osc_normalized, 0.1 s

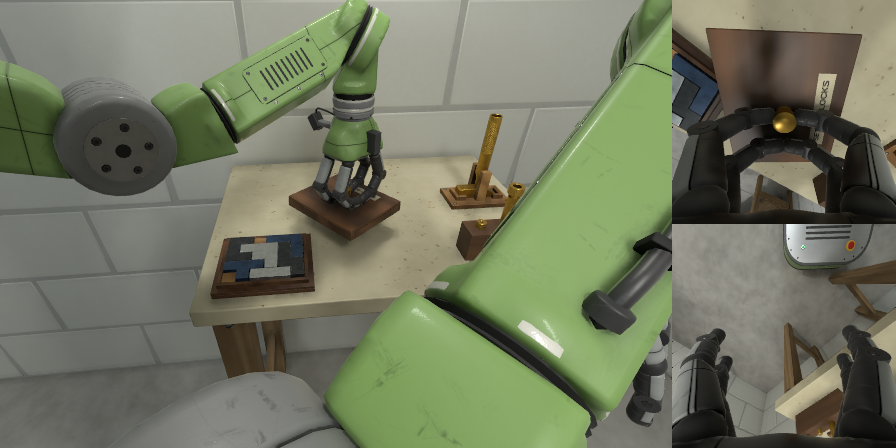R 393 -236 106, 0 0 -100, 0 100 0, 126, tips 18 -74 147, 18 74 147, -18 74 147, -18 -74 147. L 519 93 65, 1 -1 -100, 100 -6 1, 16, tips 18 16 131, 18 -16 131, -18 -6 130, -18 6 130. Base. Camera 112 -220 383, 62 53 -58, 65 -76 0

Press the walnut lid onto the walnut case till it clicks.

[0.000, 0.000, 0.000, 0.000, 0.000, 0.000, -1.00, 0.000, 0.000, 0.000, 0.000, 0.000, 0.000, 0.000, 0.000, 0.000, 0.000, 0.000, 0.000, -0.120, 0.026, 0.005, 0.002, 0.000, 0.181, 0.98, 0.000, 0.000, 0.000, 0.000, 0.000, 0.000, 0.000, 0.000, 0.000, 0.000, 0.000, 0.000, 0.000, 0.000, 0.000]
